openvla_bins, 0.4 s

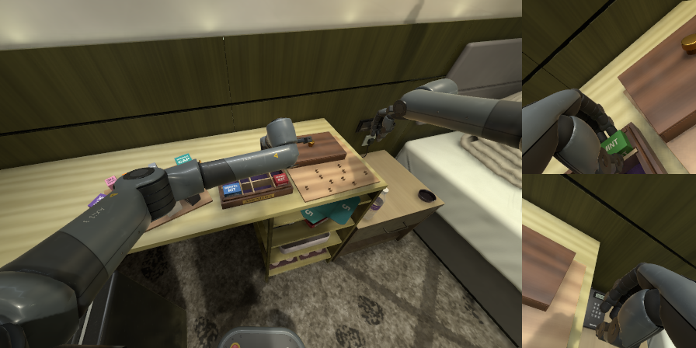R 431 -143 711, -1 69 72, 2 -72 69, 13, tips 17 32 124, 25 62 125, 6 62 124, -13 40 66. L 44 -57 738, -1 68 73, 25 71 -65, 21, tips 16 -26 123, 25 -64 124, 6 -63 125, -13 -42 57. Base. Camera 560, 0 -69 -73

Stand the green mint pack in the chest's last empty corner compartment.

128 128 128 128 128 128 35 128 128 128 128 128 128 128 128 128 128 128 128 128 127 128 128 128 128 60 128 135 129 128 125 129 128 125 129 128 128 128 128 128 128
